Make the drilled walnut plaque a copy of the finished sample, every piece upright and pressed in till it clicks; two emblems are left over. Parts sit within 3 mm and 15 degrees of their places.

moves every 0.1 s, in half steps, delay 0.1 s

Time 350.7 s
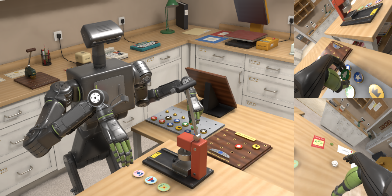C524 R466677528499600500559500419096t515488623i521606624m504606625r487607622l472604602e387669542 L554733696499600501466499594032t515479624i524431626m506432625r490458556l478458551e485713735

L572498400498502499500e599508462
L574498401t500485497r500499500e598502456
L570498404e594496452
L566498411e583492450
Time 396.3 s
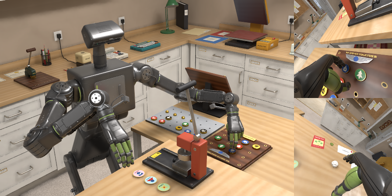C524 R466677527499600500559500419096t515488623i521606624m504606625r487607622l472604602e387669542 L596739648500600504496496600053t515486624i524419626m506417626r490460566l479461559e540696717

L421480575498496499500e429512573
L415490583497496501500e410526567
L413496586
L415500583499498502500
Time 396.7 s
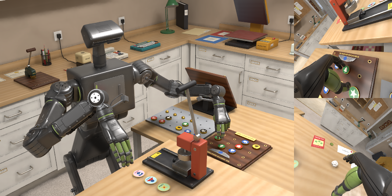C524 R466677528499600500559500419096t515488623i521606624m504606625r487607622l472604602e387669542 L581734663500600502494498600051t515486624i524420626m506420625r490460566l479461559e525699732

L418504580499496502500
L428508572499496502500
L443514557
L462518536
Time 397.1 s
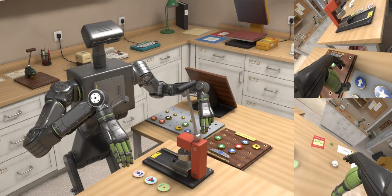C524 R466677527499600500559500419096t515488623i521606624m504606625r487607622l472604602e387669542 L564735680500600501491499600051t515486624i524420626m506420625r490460566l479461559e503702742

L482518515
L495514504500500500500
hold
L498500499
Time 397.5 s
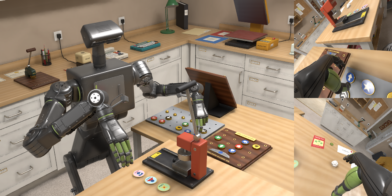C524 R466677527499600500559500419096t515488623i521606624m504606625r487607622l472604602e387669542 L559738685500600501491499600051t515486624i524420626m506420625r490460566l479461559e496703744

hold
hold
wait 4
L499508502
L501520503
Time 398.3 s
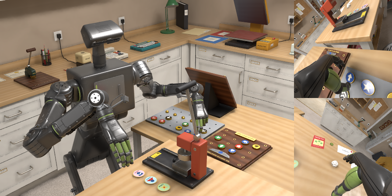C524 R466677527499600500559500419096t515488623i521606624m504606625r487607622l472604602e387669542 L559739685500600501491499600051t515486624i524420626m506420625r490460566l479461559e496703743

L501530503
L499532502
L499530502
L499524502
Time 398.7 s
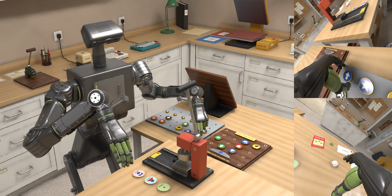C524 R466677527499600500559500419096t515488623i521606624m504606625r487607622l472604602e387669542 L559745685500600501491499600051t515486624i524420626m506420625r490460566l479461559e494705742

L499516502
L498508499
hold
hold
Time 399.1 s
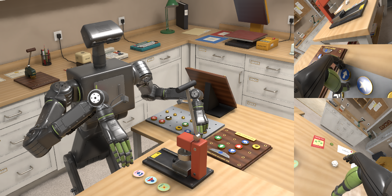C524 R466677527499600500559500419096t515488623i521606624m504606625r487607622l472604602e387669542 L559749685500600501491499600050t515486624i524421625m506421625r490460566l479461559e494706742

L499504502t500494500i500506500m500505500
Lt500488500i500512500m500512500
hold
Lt500488500m500505500
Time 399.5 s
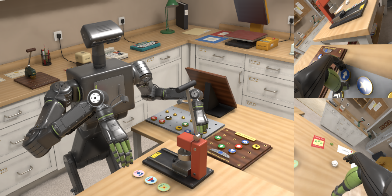C524 R465677527500600500559500419096t515488623i521606624m504606625r487607622l472604602e387669542 L559748685500600501491499600038t515482625i524427626m506429625r490460566l479461559e494706742

Lt501500500
Lt501495499m500502499r500500499
Lt501490497i499506498m500506498r500500497l500500498
Lt501485497i499507498m500507498
Lr500500497l501500497
L499502502t501485497i499508498m500507498r500500497
L499492502r500500497l501499498
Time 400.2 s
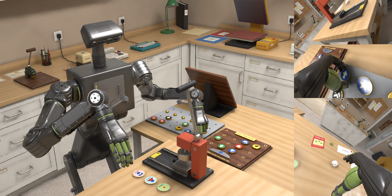C524 R465677527499600500559500419096t515488623i521606624m504606625r487607622l472604602e387669542 L559749685500600501491499600033t515479624i524431625m506432625r490460563l479461557e494706742

L498478499r500500497l500500498
L498462499
L504452497r500500497l500500498
L526448482500502500500
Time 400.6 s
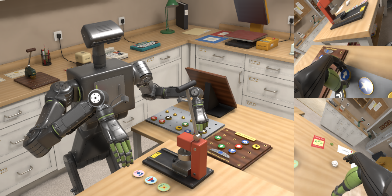C524 R466677527499600500559500419096t515488623i521606624m504606625r487607622l472604602e387669542 L559744685500600501491499600032t515479624i524431625m507432625r490460560l479461554e495705743

L552448465
L582462447499502502500r499499498l500499499
L601478435499504502500
L604490432
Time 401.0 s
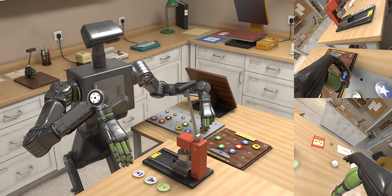C524 R466677527500600500559500419096t515488623i521606624m504606625r487607622l472604602e387669542 L570735678500600501492499600032t515479624i524431625m507432625r490460558l479460553e510701740

L597496437499502497500r500498499l500499499
L579498448499502497500
L562498459
L540500474
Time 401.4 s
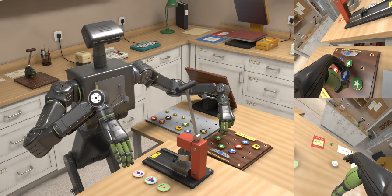C524 R466677527499600500559500419096t515488623i521606624m504606625r487607622l472604602e387669542 L591734665499600501495499600032t515479624i524431625m507432625r490458556l478459551e532695729

L518502487
L505502496
hold
hold
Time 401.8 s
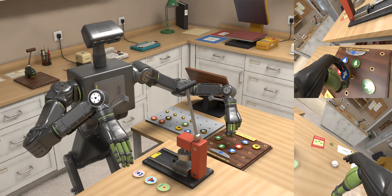C524 R466677527499600500559500419096t515488623i521606624m504606625r487607622l472604602e387669542 L598735661499600501495499600032t515479624i524431625m507432625r490458556l478459551e537693725

hold
hold
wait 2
L498514499500502500500
L498530499
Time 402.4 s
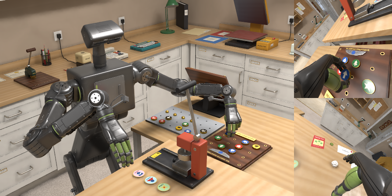C524 R466677527499600500559500419096t515488623i521606624m504606625r487607622l472604602e387669542 L598735661500600501495499600032t515479624i524431625m507432625r490458556l478459551e537694725

L497534501
L497530501
L497526501
L497520501
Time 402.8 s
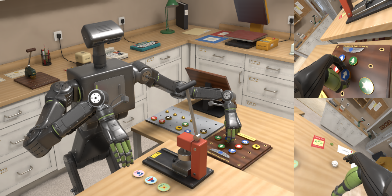C524 R466677527499600500559500419096t515488623i521606624m504606625r487607622l472604602e387669542 L597743661499600501496499600032t515479624i524431625m507432625r490458556l478459551e536696723

L497512501
L498506499
L497502501
hold
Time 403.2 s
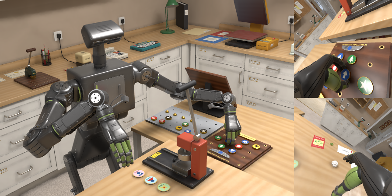C524 R466677527499600500559500419096t515488623i521606624m504606625r487607622l472604602e387669542 L598746661499600501496499600032t515479624i524431625m507432625r490458556l478459551e536698722

hold
L497498501t501489498i499506499m499505498
Lt500496500i500502500m500502500
Lt500501500i500499500m500499500
Lt500503500i500497500m501497500
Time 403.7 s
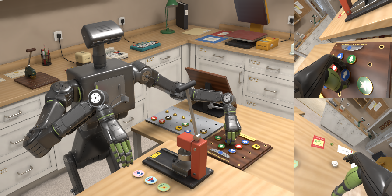C524 R466677527499600500559500419096t515488623i521606624m504606625r487607622l472604602e387669542 L597746661500600501496499600033t515479624i524431625m506432625r490458556l478459551e536698722

Lt500505500i500495500m500495500
Lt500506500i500493500m500491500r500500503l500501501
Lt500502500m500494500r500501504l501502505
Li499497500m500497500r500500505l500501504
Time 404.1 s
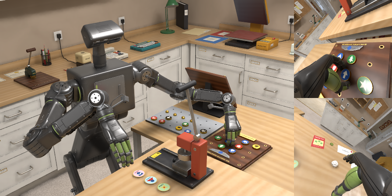C524 R466677527499600500559500419096t515488623i521606624m504606625r487607622l472604602e387669542 L597746661499600501496499600044t515484624i524425625m507426625r490458557l478459551e536698722

L498494499r500501504l500501503
L498488499r500500503l500500502
L497482501
L497480505r500500502l501500502
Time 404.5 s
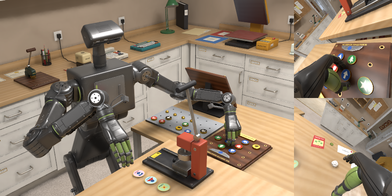C524 R466677527499600500559500419096t515488623i521606624m504606625r487607622l472604602e387669542 L598746661499600501496499600047t515484624i523422625m507423625r490459562l478461556e536697722

L496482511501502498500r500500502
L495490525503500499500l500500502
L495494534504500500500r500501501l500500502
L495500529504500500500r500501501
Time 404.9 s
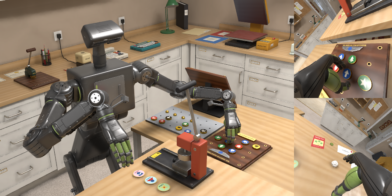C524 R466677527499600500559500419096t515488623i521606624m504606625r487607622l472604602e387669542 L597743664500600502496498600047t515484624i523422625m507423625r490458565l479461558e535696725

L495504520
L497508510
L498510503
L497510501
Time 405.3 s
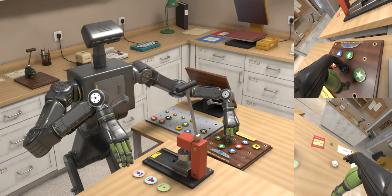C524 R466677527499600500559500419096t515488623i521606624m504606625r487607622l472604602e387669542 L597744669500600503496497600047t515484624i523422625m507423625r490459566l479461560e534696727

L497516501
L499520502
L498522503m499498501
Lm499497501
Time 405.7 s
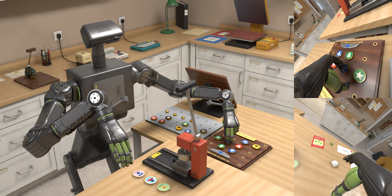C524 R465677527500600500559500419096t515488623i521606624m504606625r487607622l472604602e387669542 L597744668500600502496498600045t515484624i524424625m507425624r490459566l479461560e534696726

L499520506506500501500
Li501497501m500496501
hold
L498518503t500502500i501495501m500494501
L498506503i500494501m500493502
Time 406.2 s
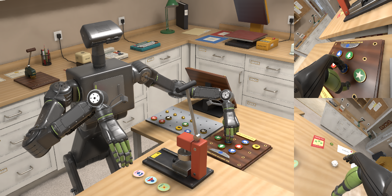C524 R465677527500600500559500419096t515488623i521606624m504606625r487607622l472604602e387669542 L597744668500600502496498600046t515484624i524424625m506424625r490459566l479461560e534696726

L497490505
L496474503504498500500i500494500m500494501
L493458505501496498500i500499500m500498500
L473454524498490499500i500502500m500502499
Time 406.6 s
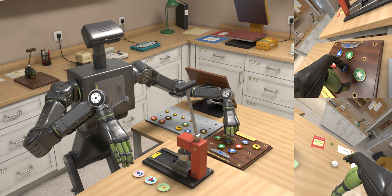C524 R466677527499600500559500419096t515488623i521606624m504606625r487607622l472604602e387669542 L597742669500600504496496600053t515486624i524418626m506417626r490459566l479461560e534695727

L452458544498484499500i500503500m500504499
L433472566500480500500
L422486578499478502500
L421498580497476501500
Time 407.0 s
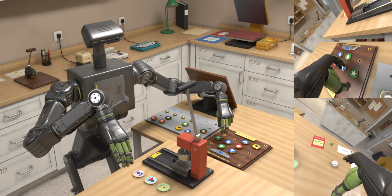C524 R466677527499600500559500419096t515488623i521606624m504606625r487607622l472604602e387669542 L588734677500600503485498599051t515486624i524420626m506420625r490459566l479461560e523697736

L427504574497478501500
L441512561499482502500
L455518544500486500500
L476520523
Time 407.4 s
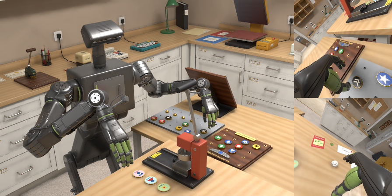C524 R466677527499600500559500419096t515488623i521606624m504606625r487607622l472604602e387669542 L573735693500600501469499595051t515486624i524420626m506420625r490459566l479461560e501702743

L491518509
hold
L498502499
hold
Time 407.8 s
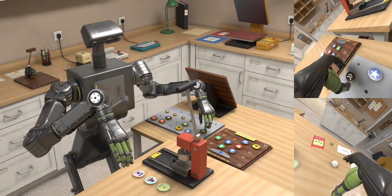C524 R466677527499600500559500419096t515488623i521606624m504606625r487607622l472604602e387669542 L570739697500600501466499594051t515486624i524420626m506420625r490459566l479461560e495703743

L498498499
hold
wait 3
L497508501
L497518501
